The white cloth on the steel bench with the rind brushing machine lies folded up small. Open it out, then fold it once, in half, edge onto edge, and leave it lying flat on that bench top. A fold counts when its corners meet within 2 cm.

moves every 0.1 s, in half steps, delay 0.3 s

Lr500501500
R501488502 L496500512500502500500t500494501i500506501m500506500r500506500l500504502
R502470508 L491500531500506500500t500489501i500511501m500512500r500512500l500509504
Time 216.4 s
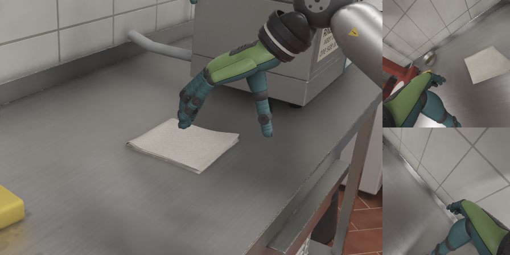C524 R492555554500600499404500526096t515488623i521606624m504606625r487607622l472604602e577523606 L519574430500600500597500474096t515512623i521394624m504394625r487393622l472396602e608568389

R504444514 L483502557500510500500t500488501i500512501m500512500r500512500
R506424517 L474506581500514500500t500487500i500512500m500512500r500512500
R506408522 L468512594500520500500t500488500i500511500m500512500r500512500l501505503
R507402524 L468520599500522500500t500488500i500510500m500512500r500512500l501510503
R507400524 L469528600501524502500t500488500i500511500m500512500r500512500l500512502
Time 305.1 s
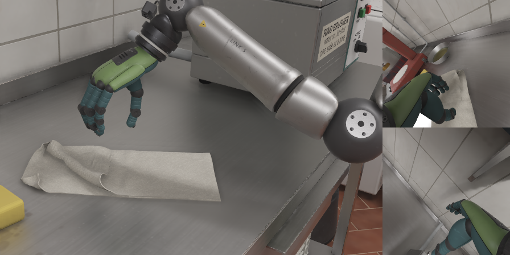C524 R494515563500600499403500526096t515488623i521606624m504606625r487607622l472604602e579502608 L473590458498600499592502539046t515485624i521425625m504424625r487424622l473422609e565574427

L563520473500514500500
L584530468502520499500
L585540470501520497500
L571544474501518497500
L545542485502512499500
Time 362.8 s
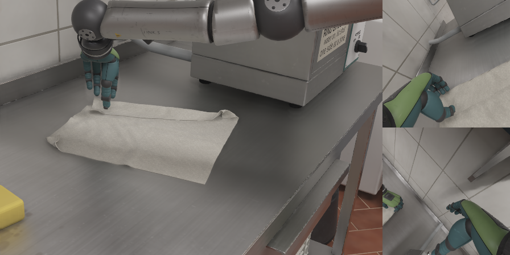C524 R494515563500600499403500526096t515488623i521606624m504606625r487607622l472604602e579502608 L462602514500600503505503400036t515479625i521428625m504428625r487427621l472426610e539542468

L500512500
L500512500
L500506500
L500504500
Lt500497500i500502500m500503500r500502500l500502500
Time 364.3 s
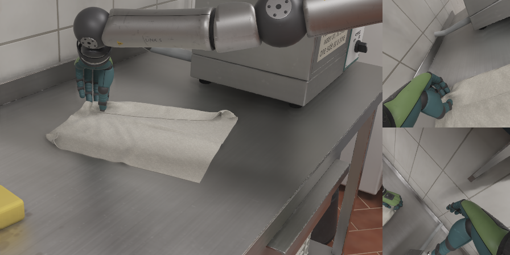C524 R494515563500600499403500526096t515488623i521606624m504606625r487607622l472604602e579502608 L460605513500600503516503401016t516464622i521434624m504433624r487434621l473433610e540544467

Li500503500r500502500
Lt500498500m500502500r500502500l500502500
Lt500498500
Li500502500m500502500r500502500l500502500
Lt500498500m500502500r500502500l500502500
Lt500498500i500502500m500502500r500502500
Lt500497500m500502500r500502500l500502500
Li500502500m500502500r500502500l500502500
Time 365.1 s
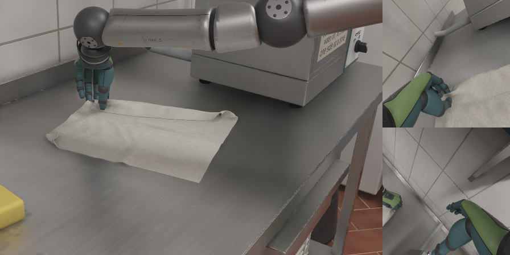C524 R494515563500600499403500526096t515488623i521606624m504606625r487607622l472604602e579502608 L460605513500600503516503401006t516460622i521439624m504438624r487439621l472437609e540544467

Lt500497499i500503499m500502500r500502500l500502500
L500498500t500497499m500503500r500502500l500502500
L500490504
L502484511i500502500r500501500
L503482512t500497499r500501500l500501500
L502484511t500496499i500503499
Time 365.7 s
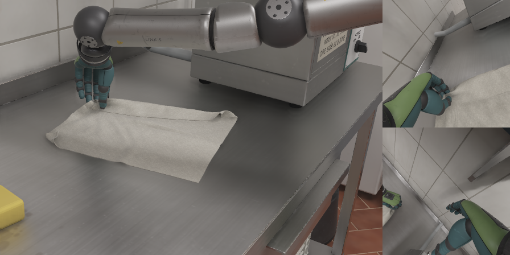C524 R494515563500600499403500526096t515488623i521606624m504606625r487607622l472604602e579502608 L460605513500600503516503401001t516457622i521442624m504442625r487443621l472441609e540544467

L499488505m500501499r500501500l500501500
Lr500501500l500501500
L500500500
Lm500501500
hold
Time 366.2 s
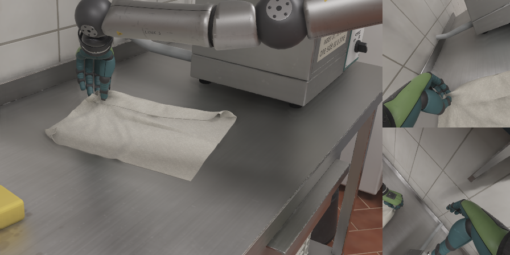C524 R494515563500600499403500526096t515488623i521606624m504606625r487607622l472604602e579502608 L460601516500600503516503401000t516457622i521442624m504443624r487445621l472443609e540545466

hold
L500508496
L499514491
L500518488
L498516489
L498510492t499503500i500499500m500496500r500495501l500495500
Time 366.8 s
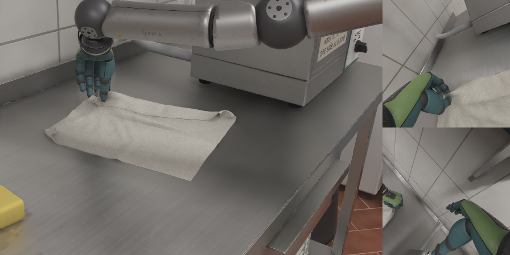C524 R494515563500600499403500526096t515488623i521606624m504606625r487607622l472604602e579502608 L460602515500600503516503401000t516457622i521442624m504443624r487445621l472443609e540545466

L499502498t499515502i500490501m500488501r500487501l500489501
Lt499523502i500484501m500485501r500483500l499484500
Lt499520502i500486501m500487501r500488499l500485500
Lr500491499l501491499
Lm500497500r500495500l501495499
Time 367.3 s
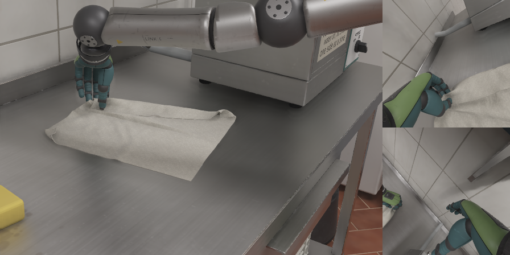C524 R494515563500600499403500526096t515488623i521606624m504606625r487607622l472604602e579502608 L460604513500600503516503401015t515465623i521436625m504435625r487436622l472435610e540544467

hold
Ll500499500
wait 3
L500498500
hold
L500498500
L500498500
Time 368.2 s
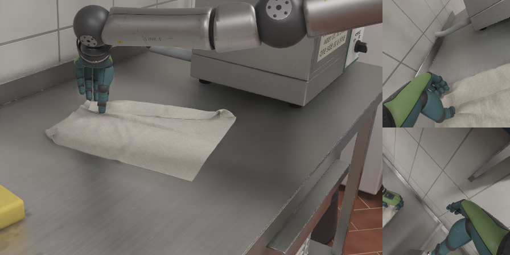C524 R494515563500600499403500526096t515488623i521606624m504606625r487607622l472604602e579502608 L460605513500600503516503401041t515481625i521425625m504425625r487424622l473422609e540544467

L500494500
L502482499
L504466500
L511458498498504501500
L524454497498508501500
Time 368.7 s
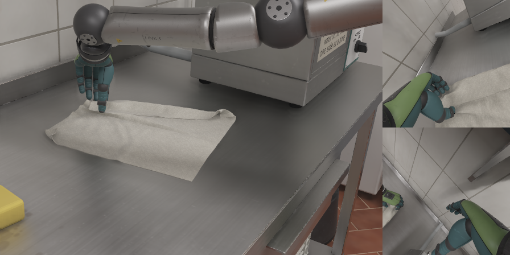C524 R494515563500600499403500526096t515488623i521606624m504606625r487607622l472604602e579502608 L460604513500600503516503401041t515481625i521425625m504425625r487424622l473422609e540545466

L551456495499514498500e513534441
L576460494499518498500e522542428
L592470494497520499500
L595480494497520499500
L586490495499524498500
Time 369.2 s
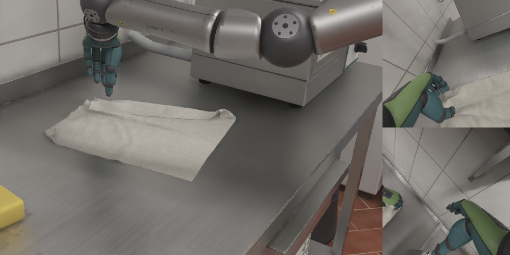C524 R494515563500600499403500526096t515488623i521606624m504606625r487607622l472604602e579502608 L466593512499600502510502401041t515481625i521425625m504425625r487424622l473422609e542551456

L577496496501530497500
L572500499501536497500
L571500497499538498500
L571500497499536498500
L572502499499536498500
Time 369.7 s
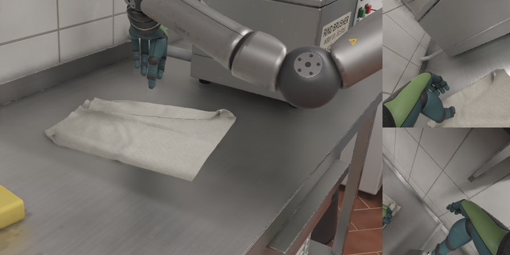C524 R494515563500600499403500526096t515488623i521606624m504606625r487607622l472604602e579502608 L490588511499600499488499401041t515481625i521425625m504425625r487424622l473422609e549561441

L572502499500536500500
L571504497500536500500
L560504499501530497500
L545504501501524497500
L525502499
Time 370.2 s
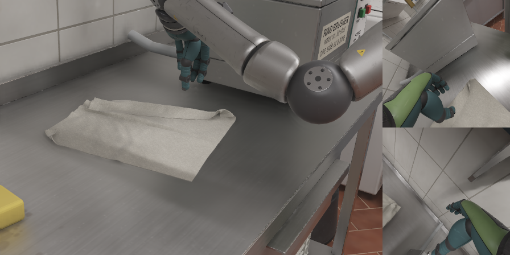C524 R494515563500600499403500526096t515488623i521606624m504606625r487607622l472604602e579502608 L509589510499600499455498410041t515481625i521425625m504425625r487424622l473422609e553565437

hold
L500500500
hold
hold
hold
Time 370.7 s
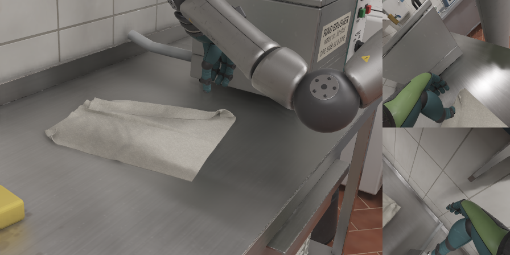C524 R494515563500600499403500526096t515488623i521606624m504606625r487607622l472604602e579502608 L519589510499600499441499420041t515481625i521425625m504425625r487424622l473422609e555566435

L494502483
L488504461500498500500
L480512432500494500500
L477520416500492500500
L475528408500492500500
L476534407502492499500
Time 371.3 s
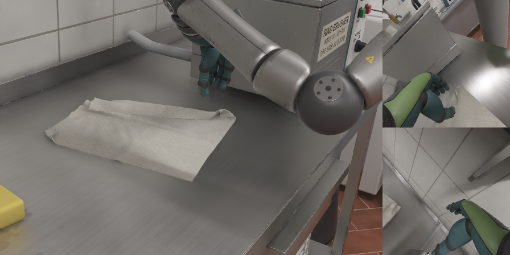C524 R494515563500600499403500526096t515488623i521606624m504606625r487607622l472604602e579502608 L518590504500600499442499419041t515481625i521425625m504425625r487424622l473422609e555566432

L480538416500492500500
L485540432500494500500
L491536461500496500500
L495532484
L498526497
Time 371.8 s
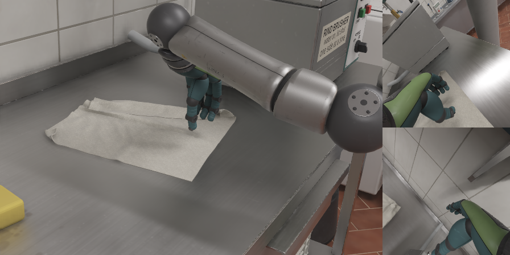C524 R494515563500600499403500526096t515488623i521606624m504606625r487607622l472604602e579502608 L512598481500600500448500415041t515481625i521425625m504425625r487424622l473422609e562565418

L503520498
L517512490500498500500
L533504478
L548502464500498500500
L556502457500498500500t501501500
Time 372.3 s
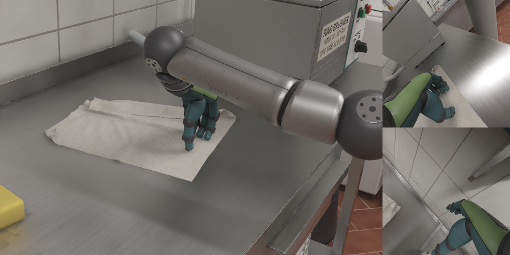C524 R494515563500600499403500526096t515488623i521606624m504606625r487607622l472604602e579502608 L511605477500600500449500414041t514481625i521425625m504425625r487424622l473422609e565567415

L560502457499496498500
L560502459t502501500
L550502463500498500500
L538498470502498499500e534476456
L521486485t501500500
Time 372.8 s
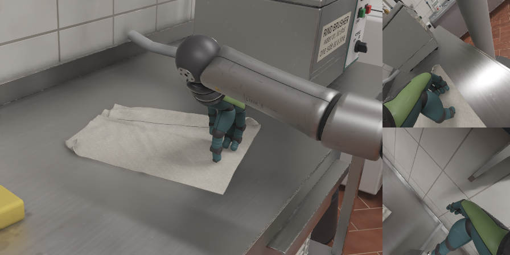C524 R494515563500600499403500526096t515488623i521606624m504606625r487607622l472604602e579502608 L525605467500600500451500413042t514482624i521425625m504425625r487424622l473422609e576566403

L505470497
L486458508t499499500
L466452518
L442458532
L423466547
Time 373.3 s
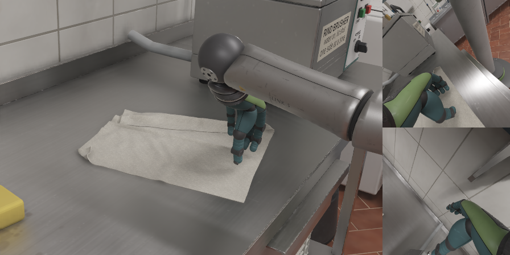C524 R494515563500600499403500526096t515488623i521606624m504606625r487607622l472604602e579502608 L531601463500600500452500412042t516482624i521425625m504425625r487424622l473422609e583561394

L414476554502502499500
L412484555
L413490557500502500500
L416494558
L415494561
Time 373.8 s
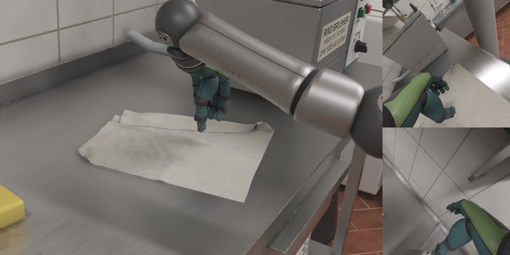C524 R494515563500600500403500526096t515488623i521606624m504606625r487607622l472604602e579502608 L513592473501600501451502413041t515481624i521425625m504425625r487424622l473422609e567562408

L415496561501500502500
L419498559501502502500
L425500554
L443500544
L462500530
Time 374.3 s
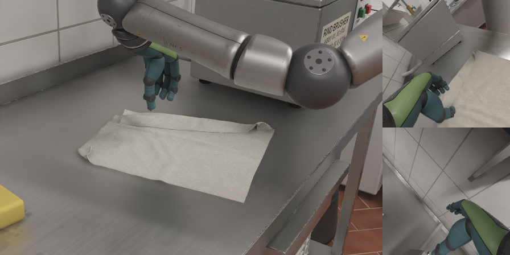C524 R494515563500600500403500526096t515488623i521606624m504606625r487607622l472604602e579502608 L490590489502600502451503413041t515481624i521425625m504425625r487424622l473422609e549557433

L480500514
L493502504500500500500
hold
hold
L498514492500498500500
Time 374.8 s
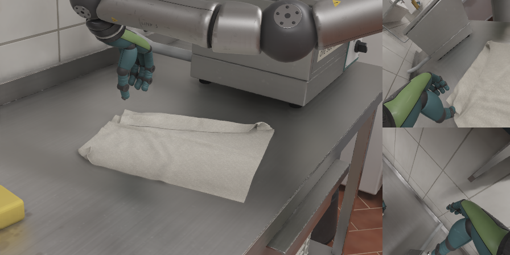C524 R494515563500600500403500526096t515488623i521606624m504606625r487607622l472604602e579502608 L478590498502600502450503413041t515481624i521425625m504425625r487424622l473422609e540546452

L497530483500496500500
L496542481500494500500
L498548485498494501500
L499542491498496501500
L500532496501496502500
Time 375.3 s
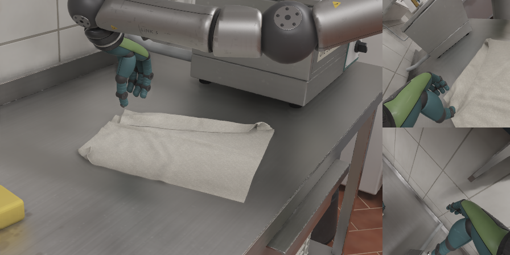C524 R494515563500600499403500526096t515488623i521606624m504606625r487607622l472604602e579502608 L478594496502600502452503412041t515481624i521425625m504425625r487424622l473422609e540546452

L499522498
L500518500500500500500
L501516502
L500516500
L500510500
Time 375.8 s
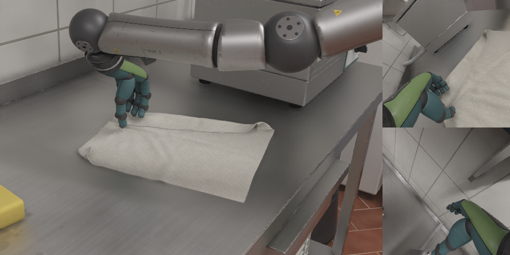C524 R494515563500600499403500526096t515488623i521606624m504606625r487607622l472604602e579502608 L478603494501600502455503411041t515481624i521425625m504425625r487424622l473422609e542550451

Lt500503500i500497500m500497500r500498500l500497500
L502508503t500504500
L503506505t499505500r500498500
L503506505t499507500i500496500m500496500r500496500l500497500
L503506505r500497500l500498500
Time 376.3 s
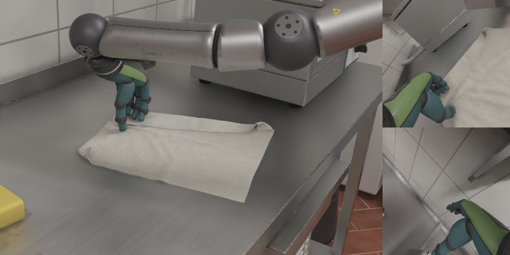C524 R494515563500600499403500526096t515488623i521606624m504606625r487607622l472604602e579502608 L477605494501600502455502411043t516481624i521424625m504424625r487423622l472421609e542549453

L504506507t499509500i500493500m500493500r500495500l500496500
L504506507t499507500m500495500r500498500l500498500
L503506505t499510500i499491500m500492500r500495500l501498500
L505506504t500507500i499495500r500497500l500497500
L505506504t500510500i500492500m500492500r500494500l500494500
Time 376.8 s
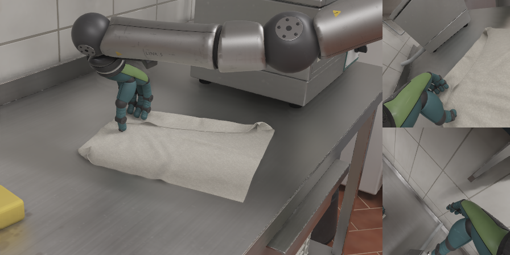C524 R494515563500600499403500526096t515488623i521606624m504606625r487607622l472604602e579502608 L478605496501600502455502411057t515489624i521417625m504418625r487418622l472416609e542550453

L505506504i500498500m501494500
Li501501500
Lt501496500i500502500m500501500r500503500l500503500
Lt501488500i500503500m500504500
Lt501484500i500505500m500505500
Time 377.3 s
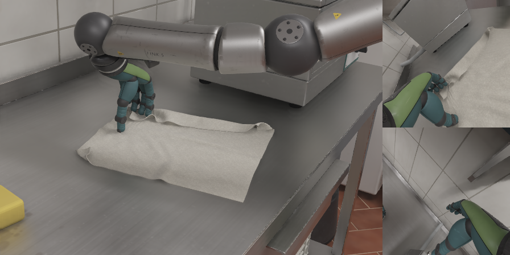C524 R494515563500600499403500526096t515488623i521606624m504606625r487607622l472604602e579502608 L479605497501600502455502411076t514499624i521409626m504408625r487411622l472410609e543551453

Lt501486500m500505500
Li500504500m500505500r500503500l500503500
Li500503500m500505500r500505500l500505500
Lt501497500r500506500l500505500
Lt500499500i500502500m500503500r500505500l500504500
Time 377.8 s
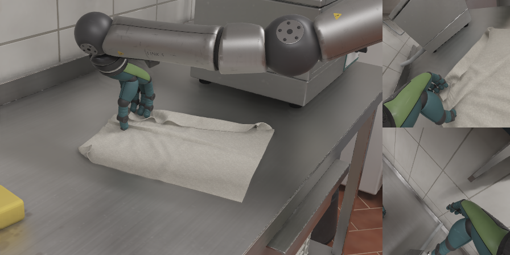C524 R494515563500600499403500526096t515488623i521606624m504606625r487607622l472604602e579502608 L479605497501600502455502411058t515486624i521415625m504413625r487415622l472413609e543551452

hold
Lr500502500l500502500
L501506502m500501500
L502506503t500502500i500499500m500499500r500499500l500499501
L503506505i500501500m499500500r500497500l500497500
L504506507t500508500i500495500m500494500r500490500l500490500
L504506507t500503500i500499500m500499500r500495500l500492499
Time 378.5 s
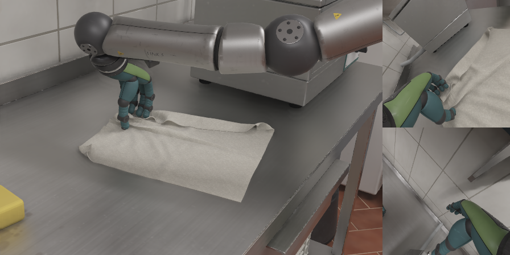C524 R494515563500600499403500526096t515488623i521606624m504606625r487607622l472604602e579502608 L479605497501600502455502411052t515485624i521418625m504418625r487423622l472421609e543551453

L506506506t500508500i500494500m500494500r500493500l501496500
L505506504t500504501i500498500m500498501r500499500
L503506505t500509500i500492499m500491500r500494500l500497499
L504506507t500505500i500497500m500496500r500498500l500499500
L506506506t500510499i500494500m500491499r500494500l500494498
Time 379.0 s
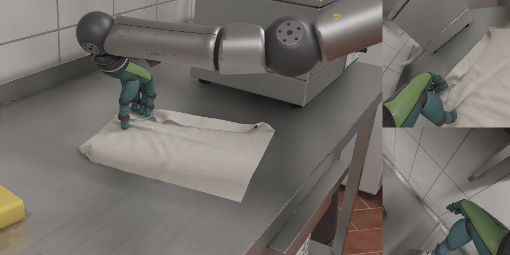C524 R494515563500600499403500526096t515488623i521606624m504606625r487607622l472604602e579502608 L480605498501600502455502411062t515491624i521415626m504415625r487415622l472411609e543552453

L505506504t500507500i500499500m500494500r500497500l500496498
L503506505t501511499i500494500m500489500r500492500l500493497
L504504507t501515497i500493501m500485499r500490500l499491496
Lt501516495i500489499m500482498r500487500l499491496
Lt501512495i500492498m500486498r500492499l500494497
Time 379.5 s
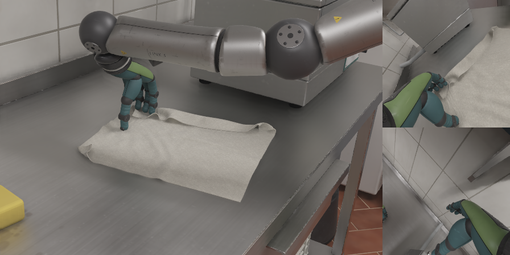C524 R494515563500600499403500526096t515488623i521606624m504606625r487607622l472604602e579502608 L480606500501600502455502411081t514502624i521407625m504405625r487408622l473407608e543553453

L502492499t500501500i500495498m500495500
L501480502t499494503i500495498m500503501l500499499
L500474500i500496499m500508502
L500472500t500489503i501500500m500509501r500503500l500501501
L502472503500498500500t500486502i500507501m500511501r500508500l500504502
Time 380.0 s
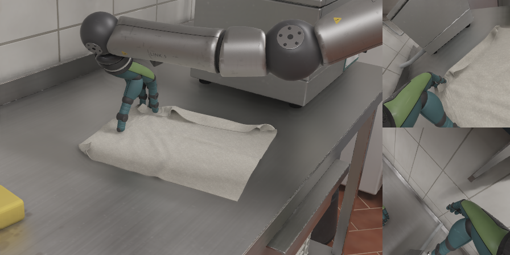C524 R494515563500600499403500526096t515488623i521606624m504606625r487607622l472604602e579502608 L481605501501600502455502411096t516519620i521397625m504385624r487394621l472396603e544553453

L506472510t500484501i500513501m500513500r500513500l500508504
L507474512500496500500t500487500i500512500m500512500r500513500e501498486
L508472514t500488500i500510500m500512500r500513500l500508503
L507472512500496500500t500488500i500511500m500512500r500513500l500510502
L507476512t500489500i500511500m500512500r500513500l500511501
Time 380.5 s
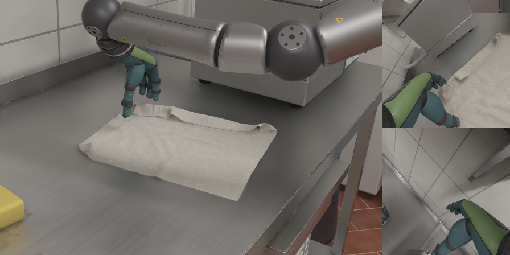C524 R494515563500600499403500526096t515488623i521606624m504606625r487607622l472604602e579502608 L482598502501600502456502410083t515500624i521404626m504401625r487403621l472402606e543553451

L506486506t500496500i500511500m500512500r500505500l500511500
L504494502t500498500i500505500m500505500r500505500l500505500
Lt500498500i500503500m500505500l500503500
Lt500499500i500502500m500501500r500502500
Lm500501500
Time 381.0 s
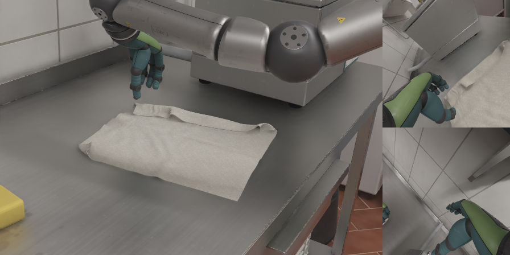C524 R494515563500600499403500526096t515488623i521606624m504606625r487607622l472604602e579502608 L484592505501600502458502409048t515484624i521422626m504420625r487422621l473419609e543552448

L513502502500498500500t500495500i500507500m500506500r500506500l500506500
L530502503500494500500t500490500i500512500m500511500r500511500l500511500
L548506502500492500500t500488500i500513500m500512500r500512500l500512500
L557512501500490500500t500489500i500507500m500511500r500510500l500510500
L556518499500490500500t500494500i500505500m500506500r500505500l500505500
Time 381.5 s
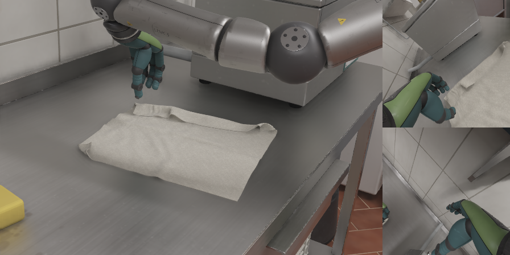C524 R494515563500600499403500526096t515488623i521606624m504606625r487607622l472604602e579502608 L485592505501600502458502409041t515482624i521427626m504425625r487426621l473424609e544554447

L552522497500490500500t500496500m500504500r500503500l500503500
L545528496500490500500t500499499i500502499m500501499
L537532496499492498500t500494498i500503498m500502499
L526530496499494498500t500498500i500500499m499500500
L511526498500496500500i500499501m500500501
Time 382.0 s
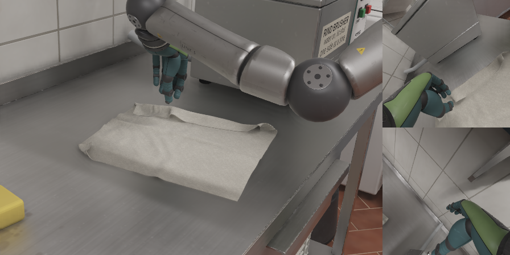C524 R494515563500600499403500526096t515488623i521606624m504606625r487607622l472604602e579502608 L499596505500600501466501406014t515468625i521440626m504440626r487439621l472437609e553564436

L504522500
L501518502
L500518500
L500516500
L500512500
